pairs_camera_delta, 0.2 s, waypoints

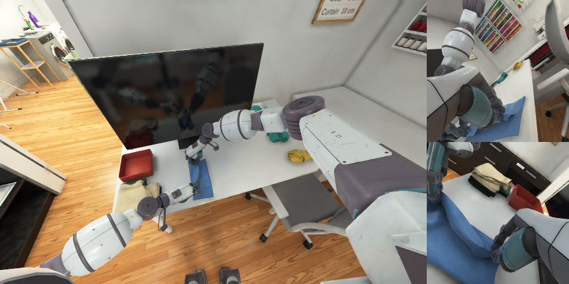R -116 124 914, 0 67 75, -96 20 -18, 0, tips 24 54 151, 32 71 155, 5 65 152. L -91 268 771, 42 22 88, -71 69 17, 0, tips 17 -52 152, 30 -61 154, 6 -67 153. Base. Head -5 48. Camera 1074, 0 -67 -74

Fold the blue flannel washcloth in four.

R: position x=-2 y=+5 z=+4 thumb thumb_x=+1 thumb_y=+26 thumb_z=-13 index index_x=-3 index_y=-23 index_z=-10 middle middle_x=+1 middle_y=-6 middle_z=-3 | L: position x=-3 y=+3 z=+2 rotation rx=+1.0 ry=+3.3 rz=-3.0 thumb thumb_x=+8 thumb_y=-33 thumb_z=-15 index index_x=-2 index_y=+23 index_z=-11 middle middle_x=+1 middle_y=+9 middle_z=-5 | base forward=+0 left=+0 turn_left=+0.0
